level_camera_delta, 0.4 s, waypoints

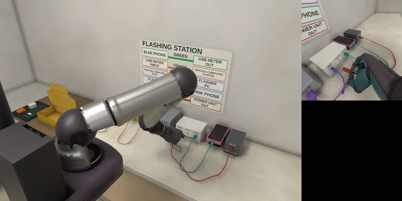R 115 724 947, 15 78 61, 94 8 -32, 0, tips 17 36 107, 19 56 107, 7 45 63, -10 43 57, -22 42 52. Base. Camera 1723, -1 47 88, 100 2 0

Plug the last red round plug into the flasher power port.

R539526509482525509501t500505497i501496498m500500501r500500500l501499500 B500500500
